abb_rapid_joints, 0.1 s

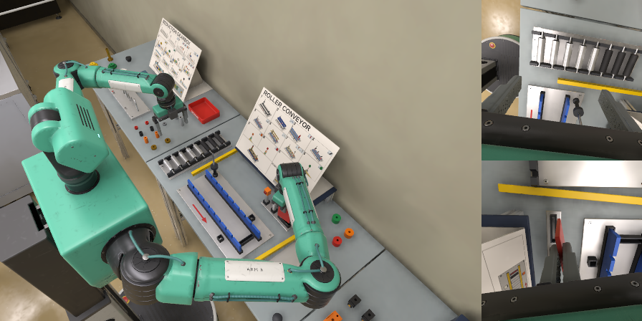R joints 77 38 -90 97 79 -84 -41, 595 -174 138, 0 -1 -100, -98 -18 0, 5. L joints 76 75 -77 127 86 -91 140, 441 359 239, 1 0 -100, 100 -2 1, 110. Torso joints 769. Base. Camera 79 -618 1217, 37 52 -77, 80 -60 -1
T_ROB_R: MoveAbsJ [77.4,38.2,-90.3,97.3,78.8,-83.5,-40.7], vmax, fine, tool0;
T_ROB_R: g_MoveTo 4.9;
T_ROB_L: MoveAbsJ [75.5,75.4,-77.0,126.9,86.0,-91.1,139.8], vmax, fine, tool0;
T_ROB_L: g_MoveTo 110.0;
Set_torso [768.7];
Set_base [0.0,0.0,0.0];

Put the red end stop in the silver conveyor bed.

T_ROB_R: MoveAbsJ [78.6,41.7,-90.4,104.0,79.7,-84.5,-54.1], vmax, fine, tool0;
T_ROB_R: g_MoveTo 0.0;
Set_base [-0.2,0.1,0.0];
